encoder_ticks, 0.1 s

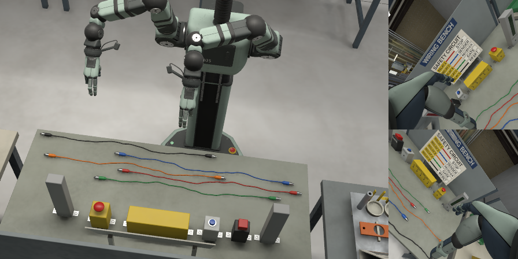R joints 155 2 -78 116 -66 -20 -29, 366 -456 375, 0 0 -100, 100 0 0, 81, tips 13 -11 103, 20 89 104, 5 90 105, -9 33 59. L joints 146 -15 64 70 66 -28 -4, 506 -97 431, 0 0 -100, -100 0 0, 81, tips 13 11 103, 20 -89 104, 6 -89 105, -8 -34 56. Torso joints 826. Base. Camera 1551 -42 1740, -60 -1 -80, -11 99 7
3811,2068,1162,3364,1297,1825,1722,81,13,-11,103,20,89,104,5,90,105,-9,33,59,3710,1881,2772,2842,2803,1731,2003,81,13,11,103,20,-89,104,6,-89,105,-8,-34,56,826,0,0,2048

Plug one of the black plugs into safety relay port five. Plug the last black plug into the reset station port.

3808,2076,1163,3362,1298,1829,1717,81,13,-8,104,20,83,105,5,87,105,-9,33,55,3709,1888,2777,2860,2802,1742,2012,81,13,8,104,20,-83,105,5,-86,105,-9,-34,56,826,0,0,2048
